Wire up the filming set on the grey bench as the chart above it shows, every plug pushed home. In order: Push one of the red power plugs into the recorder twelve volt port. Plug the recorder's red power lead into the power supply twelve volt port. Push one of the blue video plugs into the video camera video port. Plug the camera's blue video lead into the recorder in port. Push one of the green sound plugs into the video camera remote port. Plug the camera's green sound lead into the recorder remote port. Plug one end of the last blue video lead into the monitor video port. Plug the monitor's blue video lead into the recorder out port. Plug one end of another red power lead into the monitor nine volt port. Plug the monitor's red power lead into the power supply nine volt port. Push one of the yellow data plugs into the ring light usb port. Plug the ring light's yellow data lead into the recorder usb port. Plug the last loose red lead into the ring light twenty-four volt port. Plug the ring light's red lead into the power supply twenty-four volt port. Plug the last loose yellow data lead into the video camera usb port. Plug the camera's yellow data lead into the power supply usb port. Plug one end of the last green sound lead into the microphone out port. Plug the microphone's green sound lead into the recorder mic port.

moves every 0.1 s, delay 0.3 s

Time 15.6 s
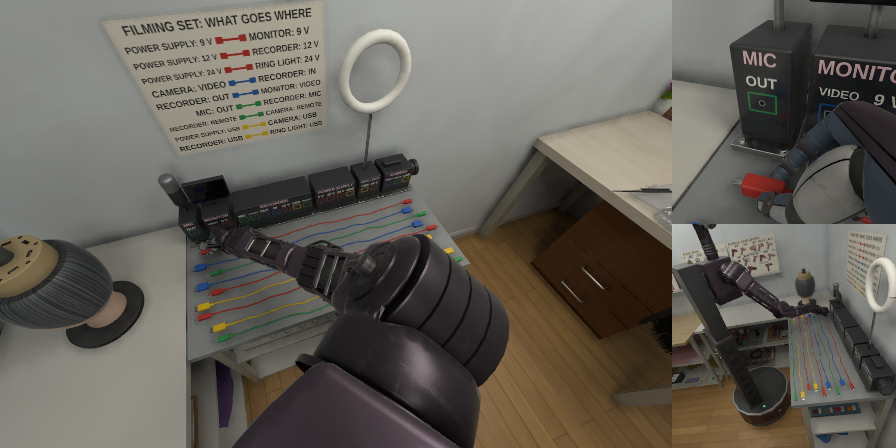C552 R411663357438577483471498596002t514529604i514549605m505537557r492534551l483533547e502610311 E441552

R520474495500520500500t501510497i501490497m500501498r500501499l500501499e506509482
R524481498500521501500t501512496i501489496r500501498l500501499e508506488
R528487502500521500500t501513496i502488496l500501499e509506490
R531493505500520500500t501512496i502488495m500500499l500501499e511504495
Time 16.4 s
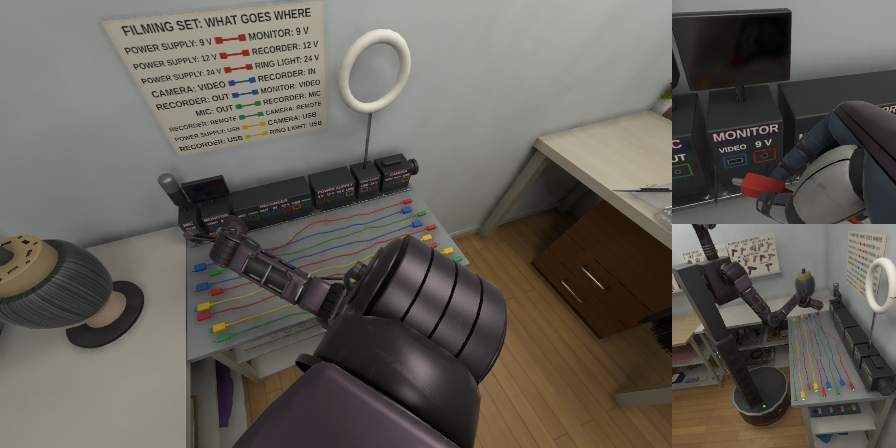C552 R427643356438577516522498597002t514529605i513549605m505538553r492535548l482535544e511620297 E441552

R535501510500520500500
R535501510500520500500
R536502510500520500500
R535502511500520500500e493502489
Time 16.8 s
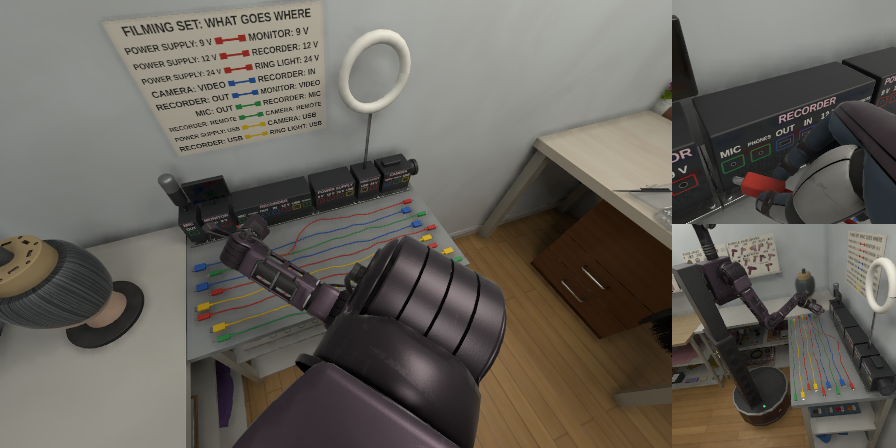C552 R443643361445576534549497587002t514529605i513549605m505538553r491536547l481535543e515621293 E441552

R534502511500520499500e485502485
R529506513500520499500e477500486
R524512516500520499500e471496492
R514518518500519500500e467492500
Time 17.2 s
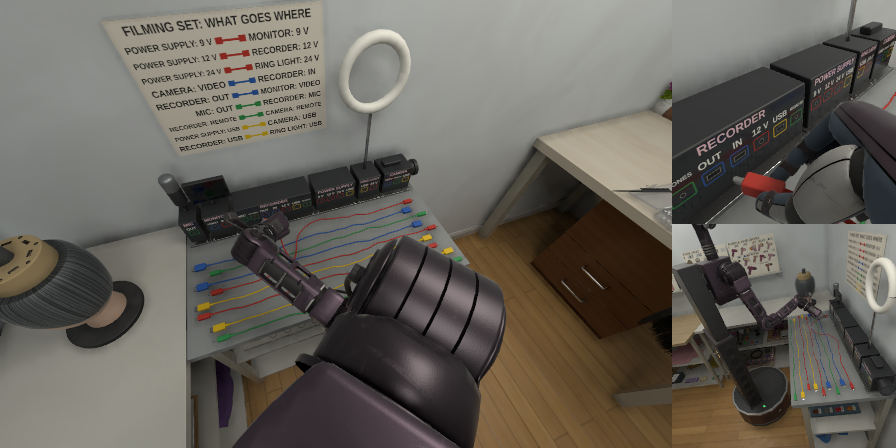C552 R458644367456576548572498569002t514529605i513549605m505538553r491536547l481535543e514622289 E441552

R502524519501515500500e469489512
R494523518501511499500
R492517517500506499500
R495509512500503500500
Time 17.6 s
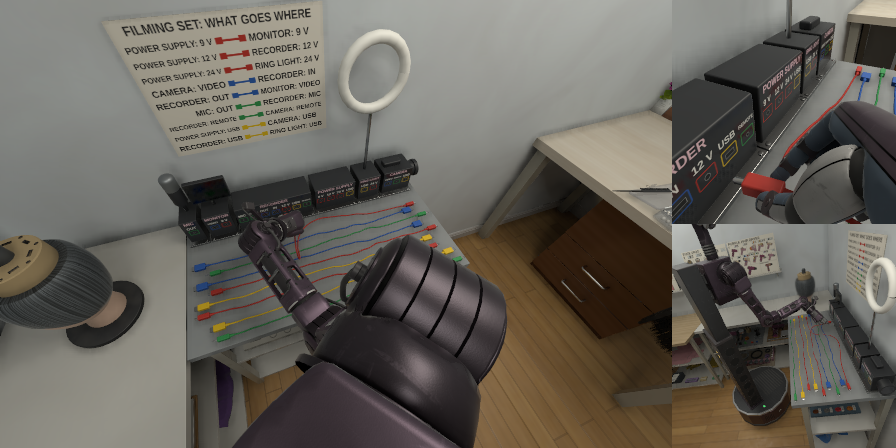C552 R471648375474577559590498543002t514529605i513549605m505538553r491536547l481535543e504621286 E441552

R498503505
Rt502510497i502490497
Rt502507498i501494498
Rt501505499i501495499m500500502r500500501l501500501
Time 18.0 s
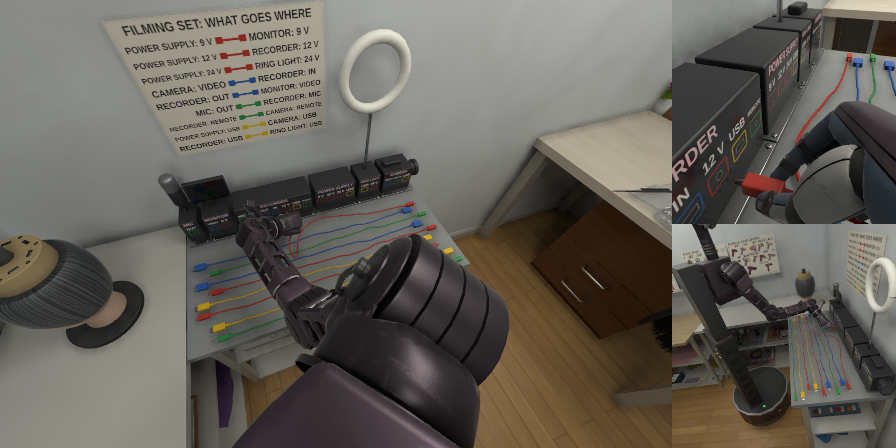C552 R469656381481577561594497533002t514529605i513549605m505538553r491536547l481535543e496617293 E441552

Rr500500502l501499502
Rt499506498m500499502
R500499500m500499502r500499502
R499499502501498499500
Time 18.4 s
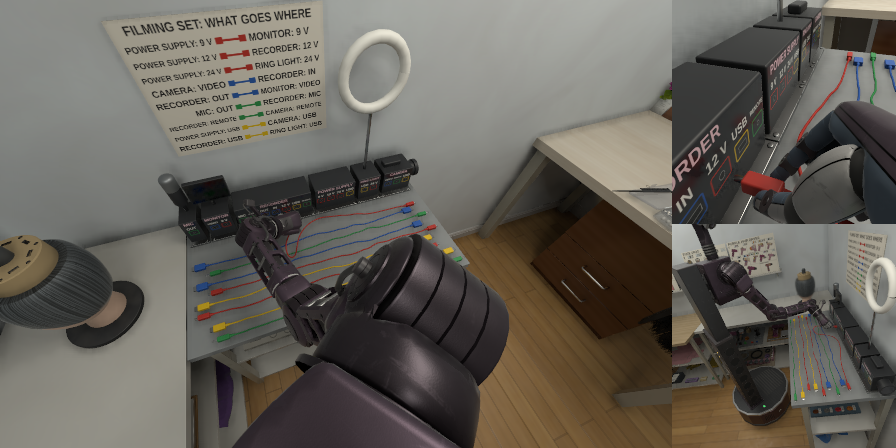C552 R469656382481576562595497533003t516528605i513550605m505538553r491536547l482535543e496616294 E441552

R498499504502496499500
R498500504502496499500
R498500504
R498499503
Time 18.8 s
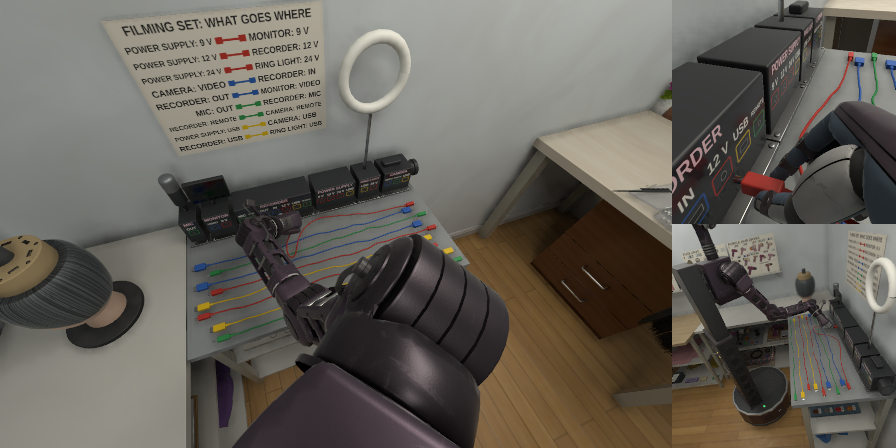C552 R469656383481576562594497534002t515528605i513550606m505537556r491535550l482534545e496616294 E441552

R498499503
hold
Ri501493498
hold
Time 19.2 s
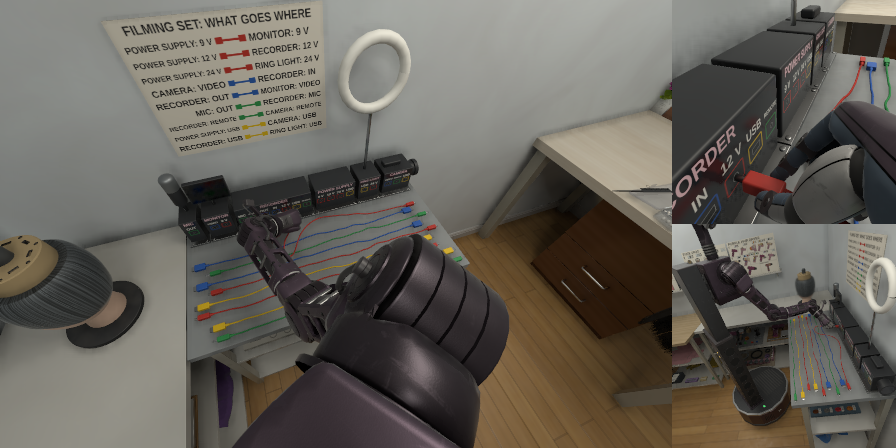C552 R468656385479575562593495537002t515529604i513550606m505537556r491535550l482534545e496616295 E441552

Rt501507498i501491497
Rt501508498i501490496m500501499r500501499
R500500501t502515495i502484493
R500500502t503524490i504477488
R499500504t504529487i506473486m500500499r500500499l500501499
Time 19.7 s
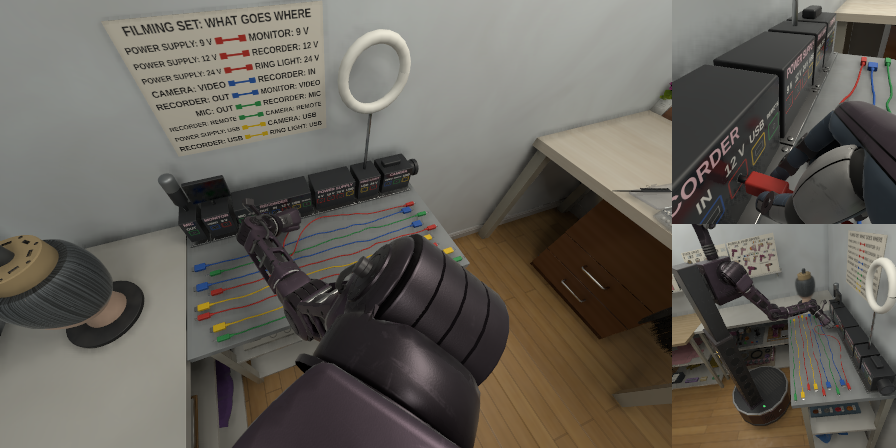C552 R468656385479575562593495537002t514528604i513550606m505537556r491535550l482534545e496616296 E441552

R498500505t504529486m500500498r500501498
R497500505l500501499
Rl500500499
hold
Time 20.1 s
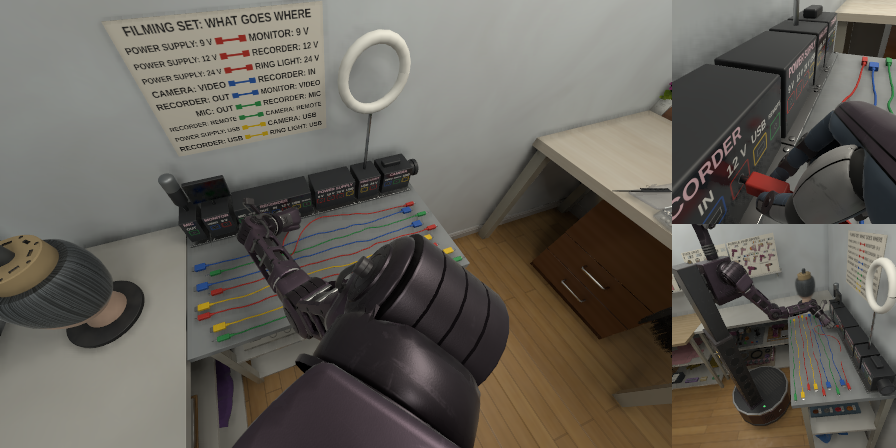C552 R467656386479576562593495537001t514529604i513548605m505538555r491535549l482535544e495615297 E441552

hold
R498499504
R498499505
R498499505t506527487i506473485
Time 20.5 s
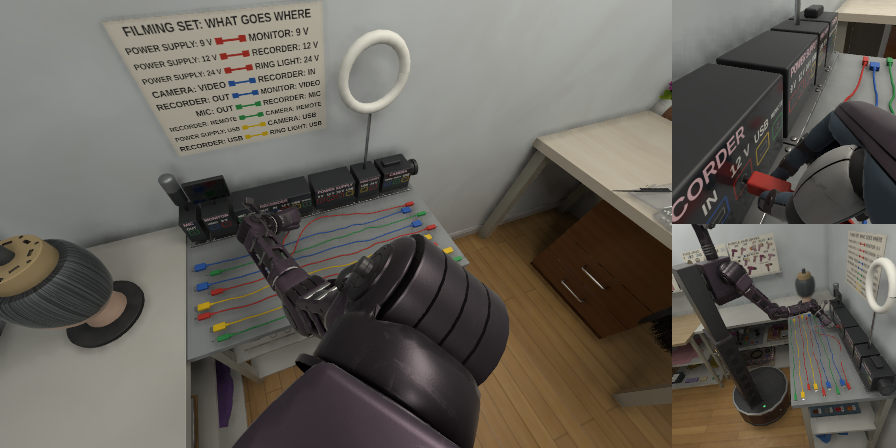C552 R467657387480576562593495537001t513530604i513549605m505538553r492536547l482535543e495615298 E441552

R497499506
R496499506
R496499507
hold
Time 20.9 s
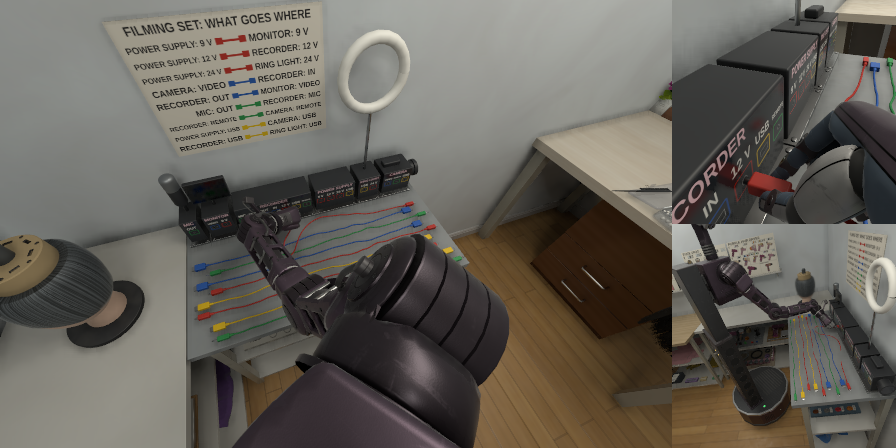C552 R467657387480576562593495537001t513530604i513549605m505538553r492536547l482535543e495615299 E441552

R496500508501499500500
R495500509
R496500508
R497500504
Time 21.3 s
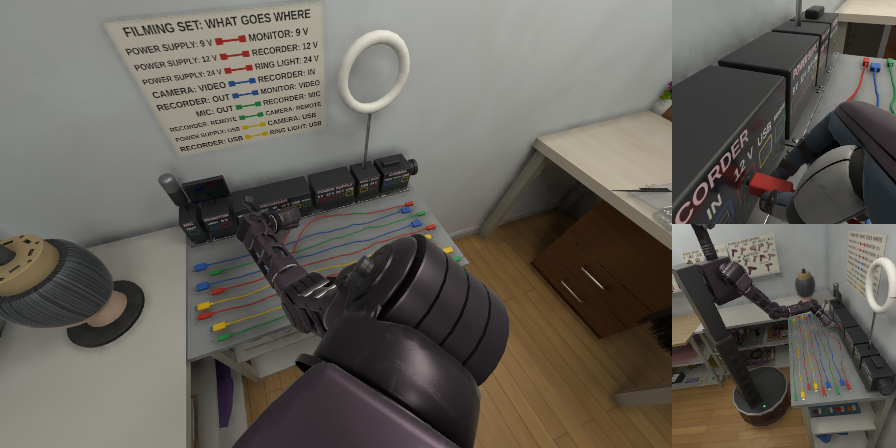C552 R467656388480576562593495536001t512530604i513549605m505538553r492536547l482535543e494614300 E441552

hold
hold
R499500501
R501500500t503521491i504479490
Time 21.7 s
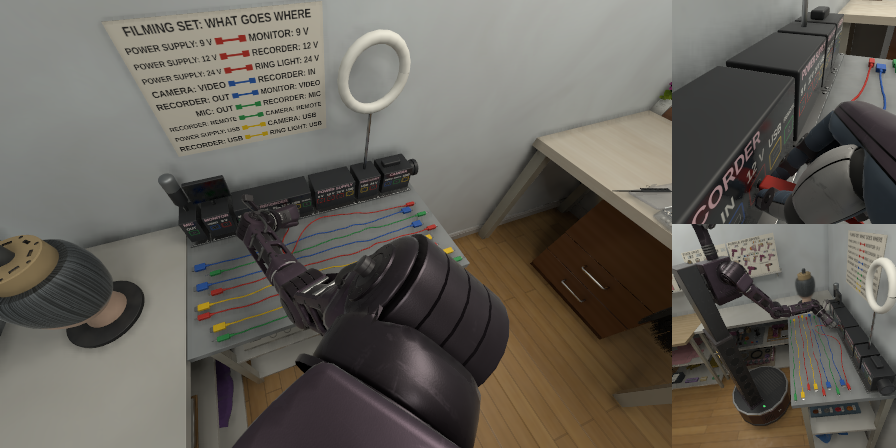C552 R466656389479576562593495537001t516530604i513549605m505538553r492536547l482535543e494613301 E441552

R501500500t501507498i501493498
Rt500499500i500501500
Rt500497500i500503500
Rt500496500i500505500
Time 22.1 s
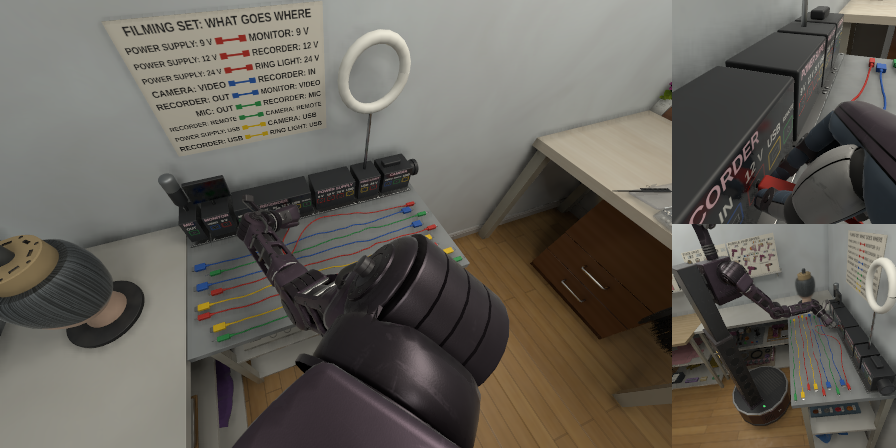C552 R467656389479575562593495537001t516529604i513548605m505538553r492536547l482535543e494613300 E441552

Rt498495500i499506500m500500502r500498502l500500501
Rt497496500i499504500m500499506r500499502l501498505
Rt498499500m500499504r500498505l500499503
Rt499500500m500498504r500500504l501498503
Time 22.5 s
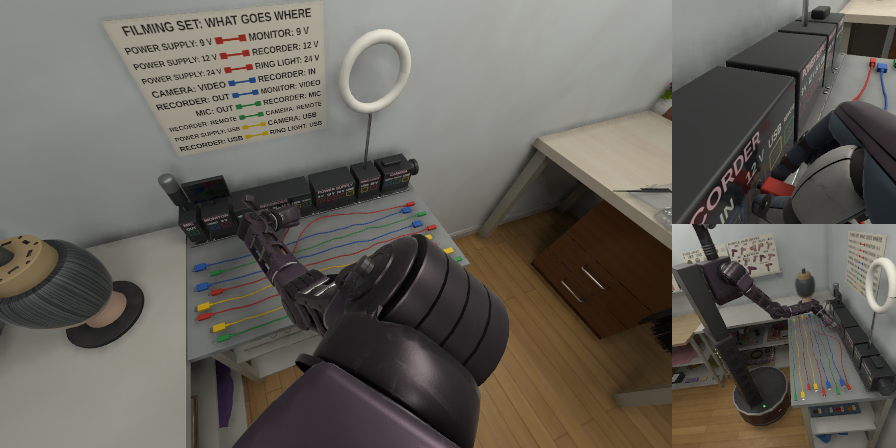C552 R467657389479575562593495537008t516525605i513553605m505538553r492536547l482535543e494613300 E441552

Rt499501500m500499503r500500502l501499502
R500500498r500500502l501499502
R501500495499502500500m500500502
R502500492499503501500r500500502l500500501
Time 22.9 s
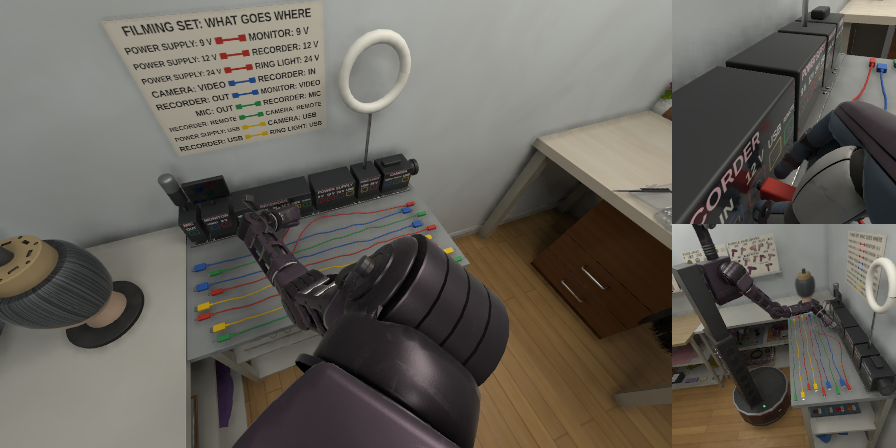C552 R467656389479575562593495537011t513523605i512556605m506536558r492534552l482533547e494613300 E441552

R502500491499503501500m500501501r500500502l500500501
R503500491498503501500
Rm500501501
Rl500501501
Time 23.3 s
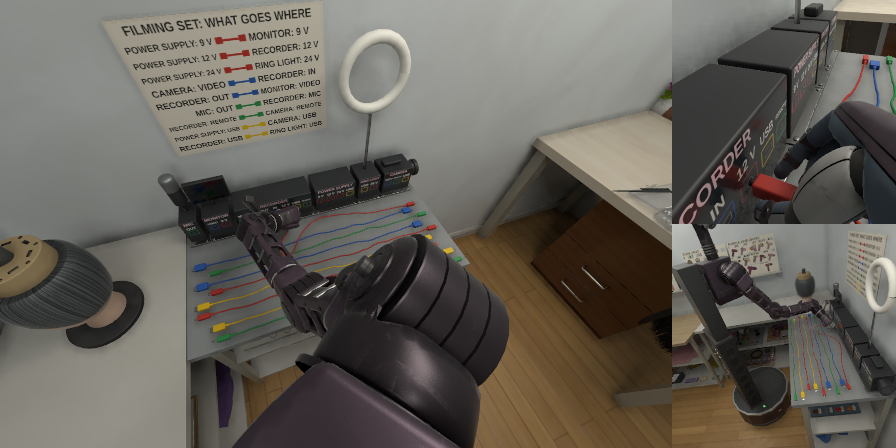C552 R467657387480576562594496535010t513523605i512556605m506535561r492534554l482532549e494614299 E441552

R500499499
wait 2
R499500498t500505500i500496500
hold
R499499498t500505500i501495500
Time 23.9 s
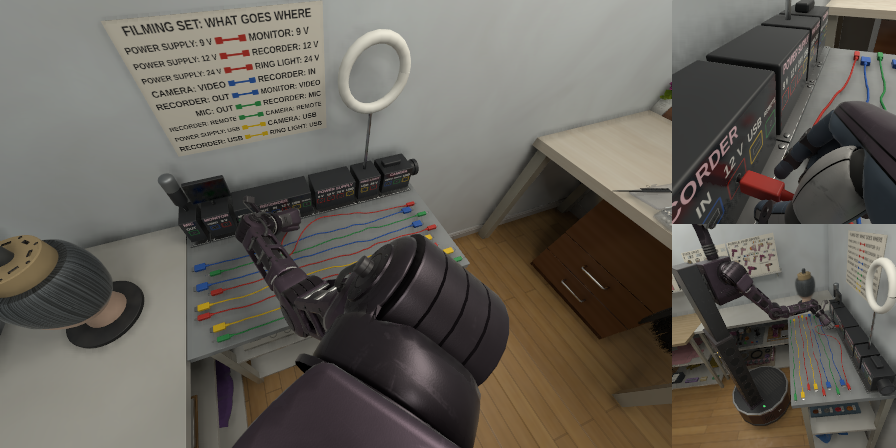C552 R468657385481577561594497533010t513523605i512556605m506536562r492534555l482533550e494614297 E441552

Rt500505500i501495500
Rt500505500i501495500
Rt500503499i500498499
R500498501t501507497i501494497m500500499r500500499l500500499
